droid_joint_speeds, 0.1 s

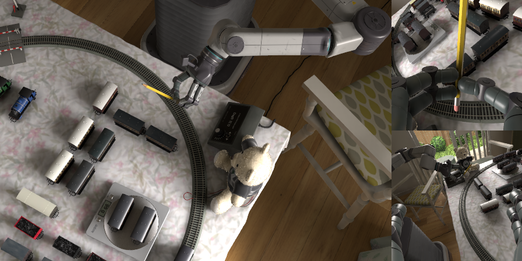R joints 52 43 16 120 121 -95 82, 529 -252 358, 12 94 -32, 95 -20 -23, 126, tips 0 -75 146, 12 74 147, -12 74 147. L joints 98 75 -79 130 -132 54 -67, 618 214 135, 80 -20 -57, -49 -76 -43, 0, tips 0 10 130, 12 -6 130, -12 -6 130. Torso joints 122. Camera 1125 483 1336, -35 -14 -92, -50 86 6

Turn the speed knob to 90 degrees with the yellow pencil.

[0.00, 0.00, -0.01, -0.01, 0.00, 0.00, 0.00, 0.00, 0.000, 0.000, 0.000, 0.000, 0.000, 0.000, 0.000, 0.000, 0.000, -0.35, 0.96, -0.17, 0.02, -0.04, -1.59, -0.48, 1.00, 0.000, -0.005, -0.010, 0.000, 0.000, 0.000, 0.000, 0.000, 0.000, 0.000]
